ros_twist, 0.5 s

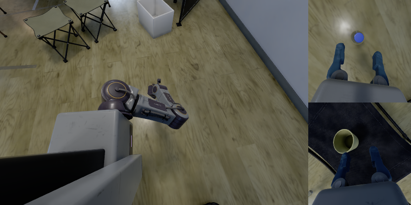R 330 -574 490, 42 -17 -89, -38 -92 0, 44. L 222 422 298, 25 31 -92, 78 -63 0, 64. Base. Camera 164 56 1059, 3 36 -93, 100 -7 0

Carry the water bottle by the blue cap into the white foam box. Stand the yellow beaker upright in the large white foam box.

right_twist: {linear: {x: 0.054, y: 0.001, z: -0.037}, angular: {x: 0.00, y: 0.00, z: 0.00}}
right_gripper: {position: 0.044}
left_twist: {linear: {x: 0.016, y: 0.021, z: -0.065}, angular: {x: 0.00, y: 0.00, z: -0.02}}
left_gripper: {position: 0.064}
cmd_vel: {linear: {x: 0.000, y: 0.000}, angular: {z: 0.000}}
